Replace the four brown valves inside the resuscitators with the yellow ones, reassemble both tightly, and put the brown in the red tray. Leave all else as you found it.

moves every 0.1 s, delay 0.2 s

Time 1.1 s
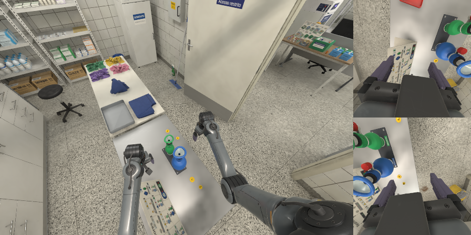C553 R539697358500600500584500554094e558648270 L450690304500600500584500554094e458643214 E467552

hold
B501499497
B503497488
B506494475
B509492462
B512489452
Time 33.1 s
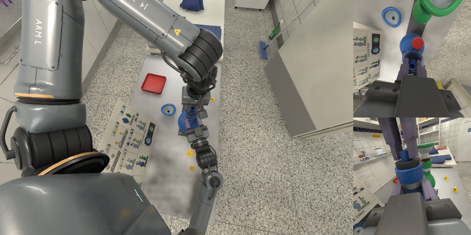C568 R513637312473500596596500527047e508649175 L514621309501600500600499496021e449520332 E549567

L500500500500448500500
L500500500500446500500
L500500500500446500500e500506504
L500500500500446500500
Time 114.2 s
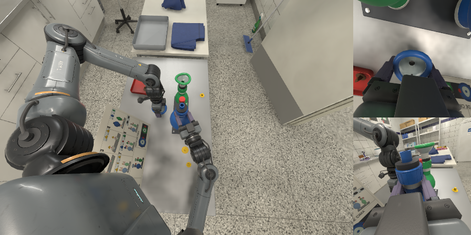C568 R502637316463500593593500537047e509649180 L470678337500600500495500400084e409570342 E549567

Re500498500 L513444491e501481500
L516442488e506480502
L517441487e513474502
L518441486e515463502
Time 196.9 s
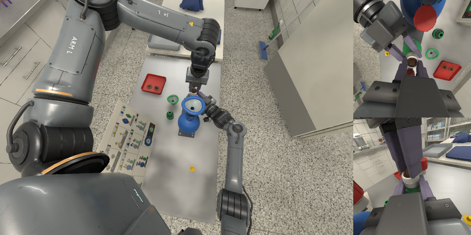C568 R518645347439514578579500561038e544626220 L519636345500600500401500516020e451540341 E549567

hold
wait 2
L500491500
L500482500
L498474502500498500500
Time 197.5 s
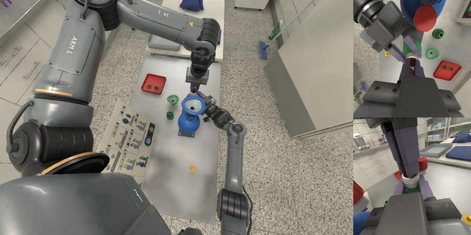C568 R518645347439514578579500561038e544626220 L519636345500600500401500516014e451540341 E549567

L494471503500497500500
L485476506500495500500
L476486511500494500500
L464497517500492500500e466501503
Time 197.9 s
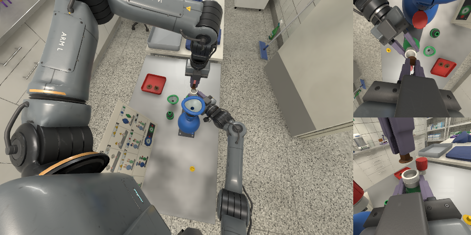C568 R518645347439514578579500561038e544626220 L516624346500600500401500511014e445535340 E549567

L455508520500490500500e460507504
L452518521500488500500
L454526521500486501500
L459531524500486501500
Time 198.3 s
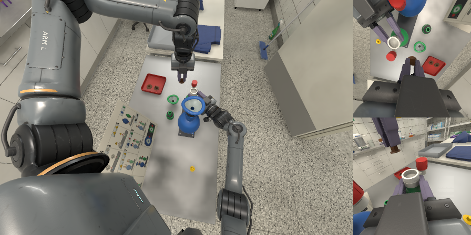C568 R518645347439514578579500561038e544626220 L501625353500600500400500499014e433536341 E549567

L465533529500486500500
L469533535500485500500
L472532540501485500500
L473531542501486500500
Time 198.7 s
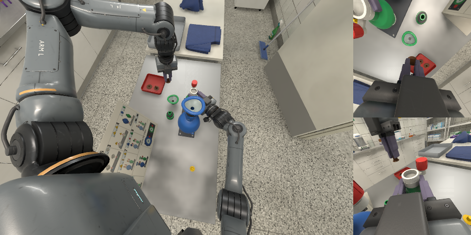C568 R518645347439514578579500561038e544626220 L483639365500600499403500477014e419546342 E549567

L475530543501486500500e499521503
L476531543500486500500e505523504
L477534541500487500500e508523504
L482537536501489499500e513522504
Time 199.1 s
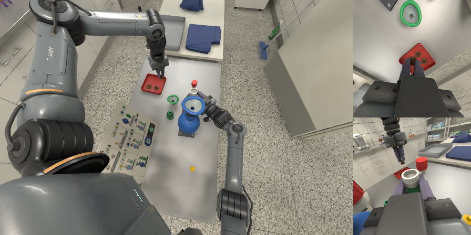C568 R518645347439514578579500561038e544626220 L470654385499600499411499454014e417557344 E549567

L485539529501491500500e516524504
Re498498501 L492534517501494500500e513523502
L498527506501497500500
L501518502
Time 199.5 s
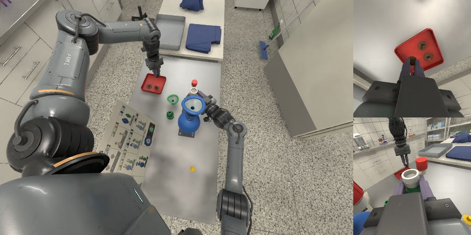C568 R518643347439514578579500561038e544625220 L463667397499600499418499443014e422563345 E549567

L501511501
L501503500
hold
hold
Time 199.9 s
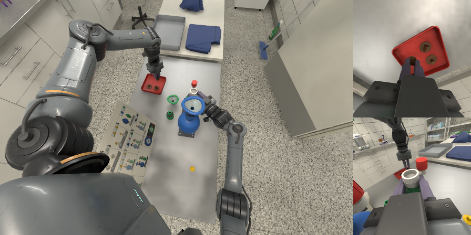C568 R518645347439514578579500561038e544626220 L463676398499600500419500441014e425570345 E549567

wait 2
L502508500
L503516500
L502516500500499500500
L501513500
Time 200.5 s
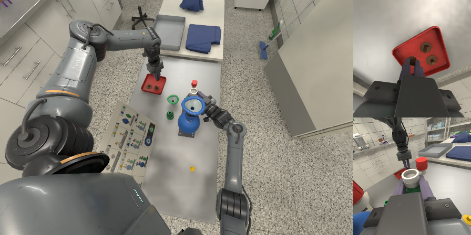C568 R518645347439514578579500561038e544626220 L463677398500600500419500441014e426571345 E549567

L500510500
L500509500
L500507501
L500505500500500500520
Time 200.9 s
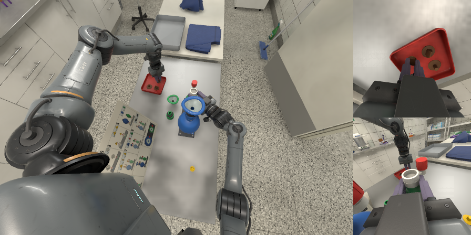C568 R518645347439514578579500561038e544626220 L464683398500600500419500441014e429574345 E549567

L499503500
hold
hold
hold
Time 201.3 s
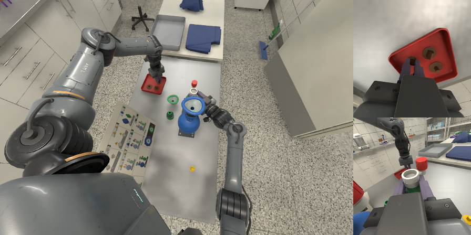C568 R518645347439514578579500561038e544626220 L464685398500600500419500441014e430576345 E549567

hold
hold
hold
hold
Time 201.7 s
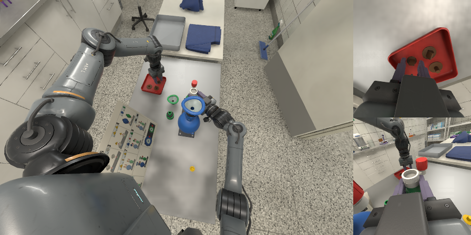C568 R518645347439514578579500561038e544626220 L464685398500600500419500441034e430576345 E549567

hold
L500491500
L501481499500501500504
L502472497
L504465493500503500500
L510458483500505500500
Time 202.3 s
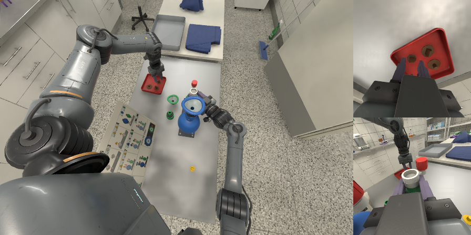C568 R518645347439514578579500561038e544626220 L464680398500600500419500441034e428573345 E549567

L515454472499507500500
L519454466499509500500
L521455463499509500500e486481497
Re500500500 L521456462499510500500e492481497
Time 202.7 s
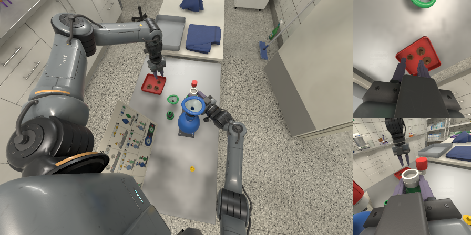C568 R518645347439514578579500561038e544626220 L469661389500600500414500448034e419565345 E549567

L522457461500510500500e496478497
L522458460500511501500e500476497
L523458459499511501500e506474498
L523460459499511500500e510468496
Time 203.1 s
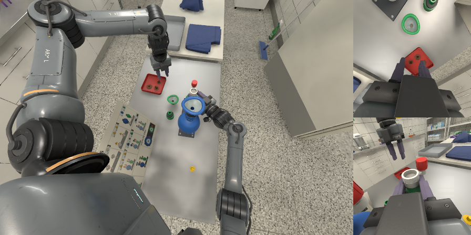C568 R518645347439514578579500561038e544626220 L480639370500600501407501464038e414553343 E549567

L523460459499512500500e512464494
L522460457499512500500e514466493
L521462455499512501500e515466492
L521464454499512501500e517463489
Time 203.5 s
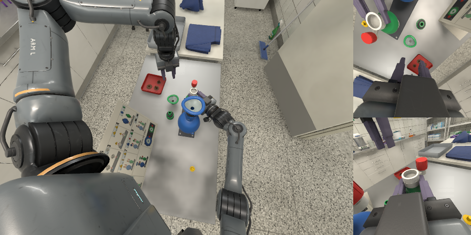C568 R518645347439514578579500561038e544626220 L488624354500600501402500479038e417543341 E549567

L520465453499513500500e517464487
L518466451499513500500e516463483
L517469449499513500500e516465482
L515473446499513500500e517472484
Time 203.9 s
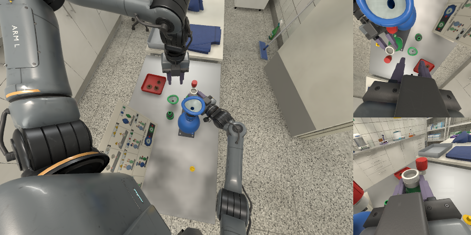C568 R518645347439514578579500561038e544626220 L497608334500600501400500498038e423528337 E549567

L512478443499513500500e517478486
L508486440498513501500e517483488
L504494438498513501500e519485489
L503505439499513500500e525489491
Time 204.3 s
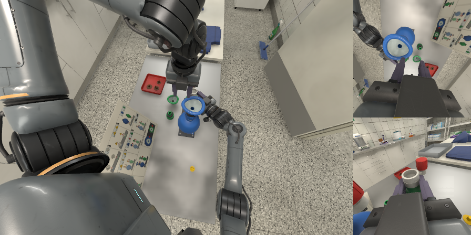C568 R518645347439514578579500561038e544626220 L503597311500600501401500517038e430515330 E549567

L503517441499513500500e534497495
L506529445499512500500e544503496
L508538451499512500500
L510545458498512500500
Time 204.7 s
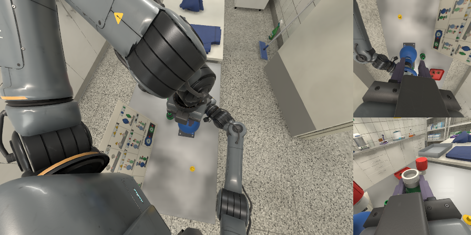C568 R518645347439514578579500561038e544626220 L504601285500600501407500536038e442510326 E549567

L511550464498512500500
L512553469499512500500e561523486
L513556473499511500500e559528483
L513557476499511500500e554535483
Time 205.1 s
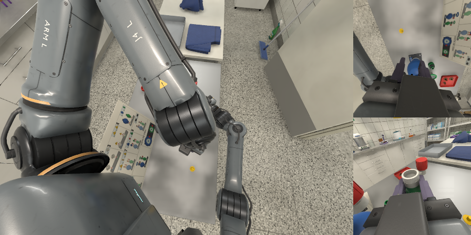C568 R518645347439514578579500561038e544626220 L509624267500600501416499554038e473518320 E549567

L513558478499511500500e549540482
L513558479499510500500e544542481
L512559480500509499500
L511558482500508499500
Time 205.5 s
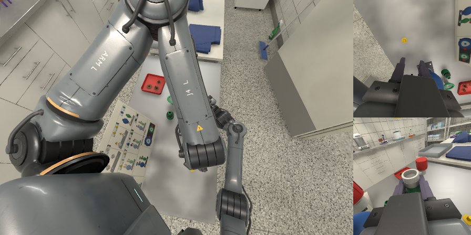C568 R518645347439514578579500561038e544626220 L514646259499600500424499565038e490529315 E549567

L508555485499508500500
L505546491499506500500
L503535495500503499500
L501522498
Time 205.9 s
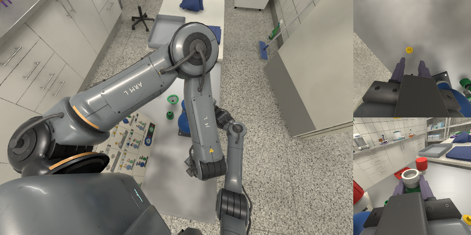C568 R518645347439514578579500561038e544626220 L518670252499600500433499574038e504549307 E549567

L500512499
hold
hold
L500500500
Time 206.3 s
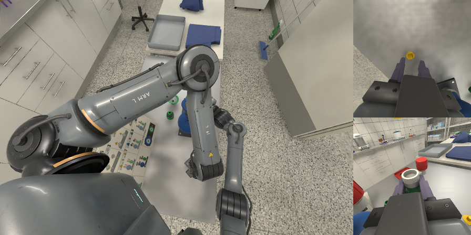C568 R518645347439514578579500561038e544626220 L519678251500600500434500575038e507558304 E549567

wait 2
L502504499500485500500
L503508497500470500500
L502511497500471500500
L501512498500480500500
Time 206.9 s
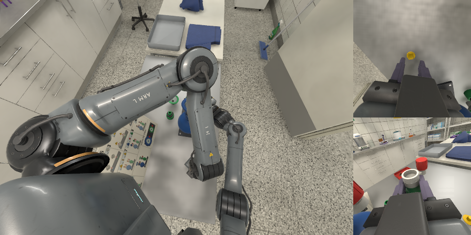C568 R518645347439514578579500561038e544626220 L519680251500600500419500558038e507562305 E549567

L501511500500490500500
L500509500500497500500
L500507500
L500506500500500500462
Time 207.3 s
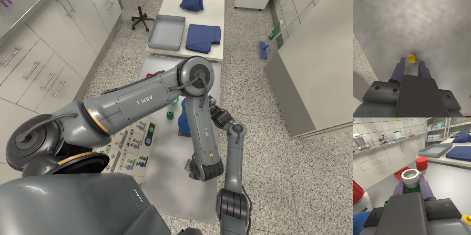C568 R518645347439514578579500561038e544626220 L520684251500600500409500542038e507567306 E549567

hold
hold
hold
hold
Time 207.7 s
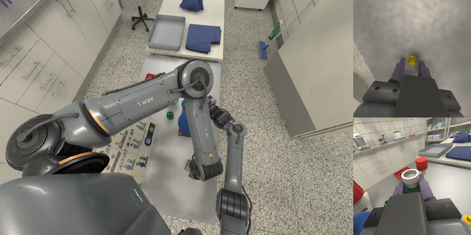C568 R518645347439514578579500561038e544626220 L520686250500600500409500542038e507569305 E549567

hold
hold
hold
hold
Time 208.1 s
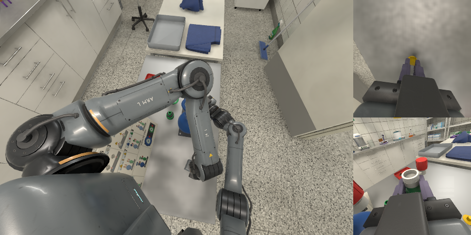C568 R518645347439514578579500561038e544626220 L520686250500600500409500542014e507569305 E549567

hold
L500492500
L500482500
L500472501
L500465503500501500500
L501455508e490463510
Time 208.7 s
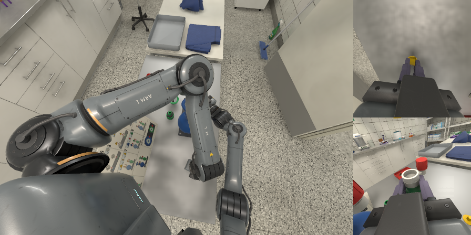C568 R518645347439514578579500561038e544626220 L520681251500600500409500542014e507566306 E549567

L501447512500502500500e484456514
L501444516500502501500e478455516
L501443518500502501500e473456517
L501443520500503501500e469457516
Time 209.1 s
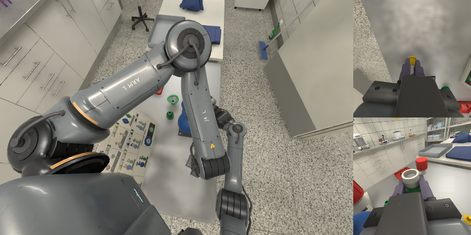C568 R518645347439514578579500561038e544626220 L520660254501600500410501544014e502551311 E549567

L502444520500503501500e466459515
L502445522500503500500e463463513
L502445524500503500500e461466511
L502447527500503501500
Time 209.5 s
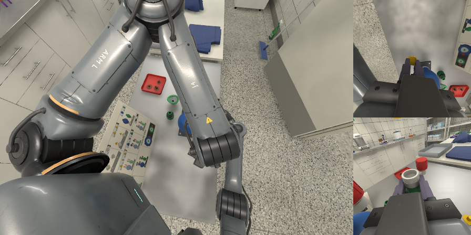C568 R518645347439514578579500561038e544626220 L521635263500600500412500547014e488532318 E549567

L503449531500503501500
L504454537500503501500
L504459542500503500500
L505466548500502500500e467486504
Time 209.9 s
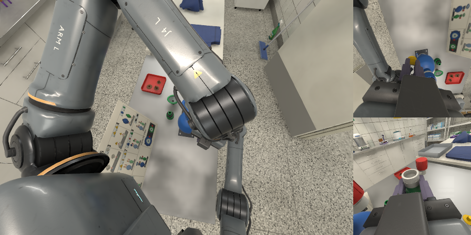C568 R518645347439514578579500561038e544626220 L522610278500600500415500552014e467517323 E549567

L505473553501502500500e471482496
L506481556501503500500e478486496
L506489558500503500500e486495500
L505496560500503500500
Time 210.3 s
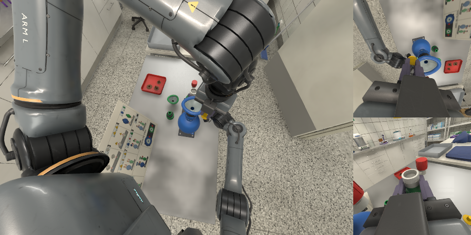C568 R518645347439514578579500561038e544626220 L523598298500600500416500555014e456512324 E549567

L503502559501503500500
L500511557501503500500
L497520552501502500500
L493531543501502500500
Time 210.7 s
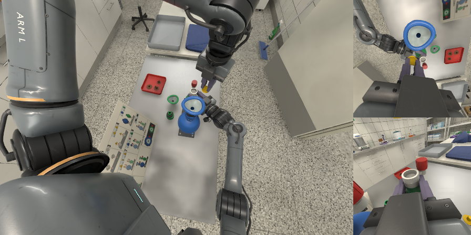C568 R518645347439514578579500561038e544626220 L525598326500600499419500559014e451513326 E549567

L490541534501502500500
L489548525501502500500
L491550518501502500500e497534520
L495542510e498535519
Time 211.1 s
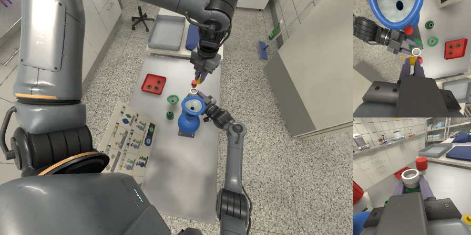C568 R518645347439514578579500561038e544626220 L521611341500600500421500561014e450519331 E549567

L498532504
L500519501
L500511500
hold
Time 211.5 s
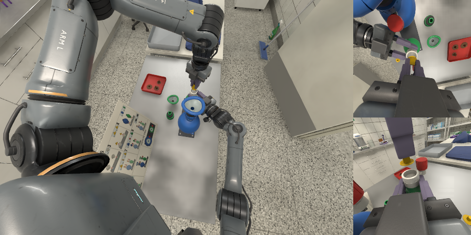C568 R518645347439514578579500561038e544626220 L519629345500600500422499562014e450533338 E549567

L500502500
hold
hold
hold
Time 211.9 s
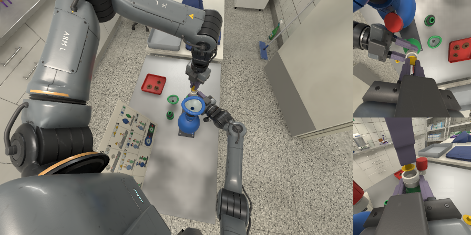C568 R518645347439514578579500561038e544626220 L519630345500600500422500562014e451534338 E549567

L500502500
L501505500
L501506500
L500506500e499508503
L500507500e498511504
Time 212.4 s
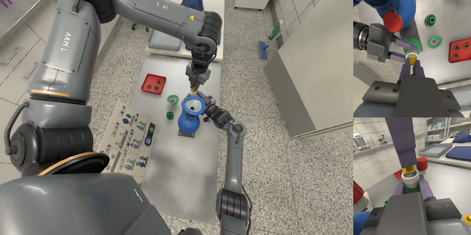C568 R518645347439514578579500561038e544626220 L520632345500600500422500562014e451534339 E549567

L500508500e499510504
L500506500
L500505500
L500504500
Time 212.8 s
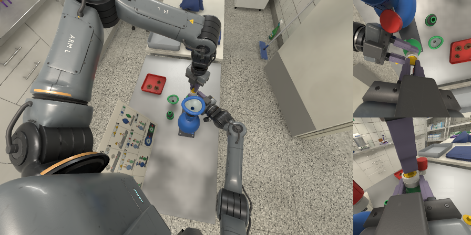C568 R518645347439514578579500561038e544626220 L520635345500600500422500562014e451538340 E549567

hold
L500501500
hold
hold
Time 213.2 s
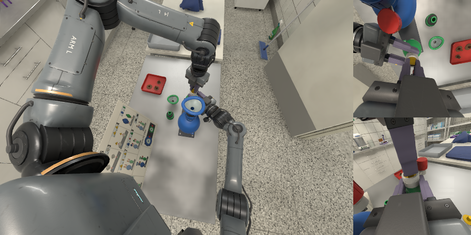C568 R518645347439514578579500561038e544626220 L520636345500600500422500562014e451539340 E549567

hold
L500500500500500500520
hold
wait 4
L500496500
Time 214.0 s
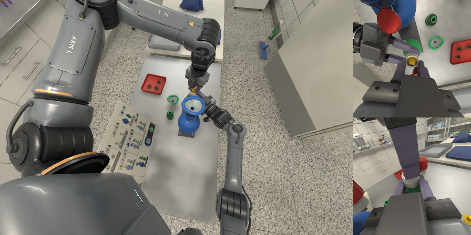C568 R518645347439514578579500561038e544626220 L520636345500600500422500562034e451539340 E549567

L500488500
L501484500
L500486500
L500491500
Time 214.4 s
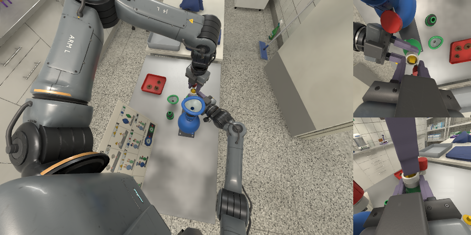C568 R518645347439514578579500561038e544626220 L520633345500600500422500562034e451538340 E549567

hold
hold
hold
hold
hold
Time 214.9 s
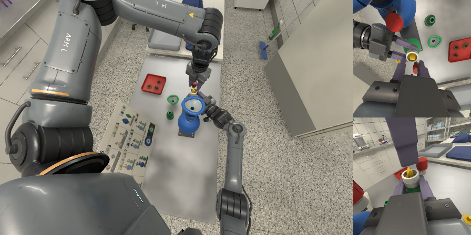C568 R518645347439514578579500561038e544626220 L520630345500600500422500562034e450536340 E549567

L500490500500500500506
L499481499500498500500
L495481498500496500500
L489488495500493500500
L481501491500489500500
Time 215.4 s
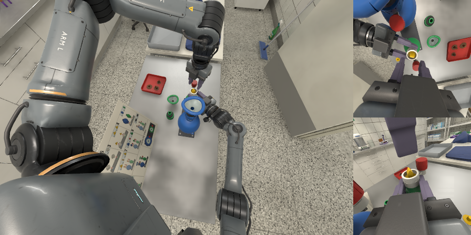C568 R518645347439514578579500561038e544626220 L519624345500600500420500560040e448534339 E549567

L474515487500486500500
L468527484499480500500e473514507
L465535483499474500500
L465540483500472500500
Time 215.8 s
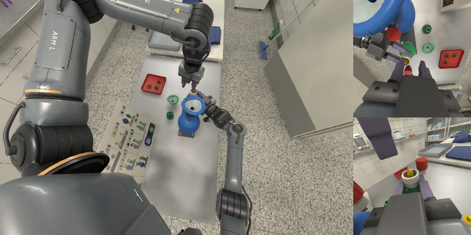C568 R518645347439514578579500561038e544626220 L508629339500600500409500541040e438537341 E549567

L466542484500471500500
L469545487500471500500
L473547491500472500500
L480549494500474500500e489533504
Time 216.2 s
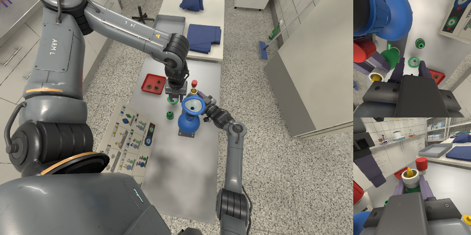C568 R518645347439514578579500561038e544626220 L493647333500600500400500498040e427549344 E549567

L487548497500478500500e495537503
L493539499500486500500e498528502
L498528500500493499500e502516501
L500518501
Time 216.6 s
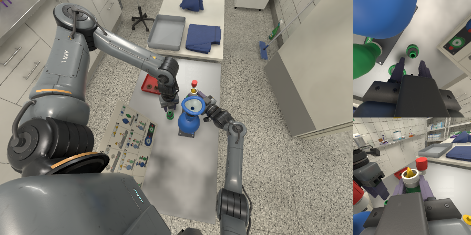C568 R518645347439514578579500561038e544626220 L487667331499600500406499466040e425562345 E549567

L500510500500499500500
hold
hold
hold
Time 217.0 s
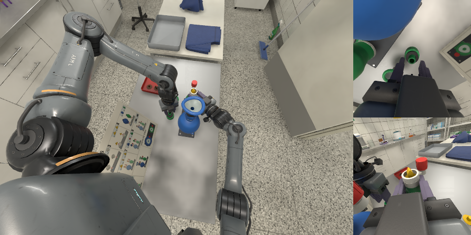C568 R518645347439514578579500561038e544626220 L487673331500600500407500463040e426565346 E549567

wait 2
L501509500
L501517500
L500516499
L500510499
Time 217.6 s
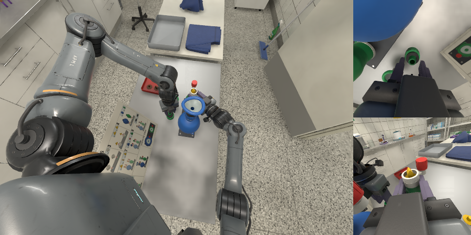C568 R518645347439514578579500561038e544626220 L487677331500600500407500464040e427567346 E549567

L499505500
hold
hold
L501500500500500500460
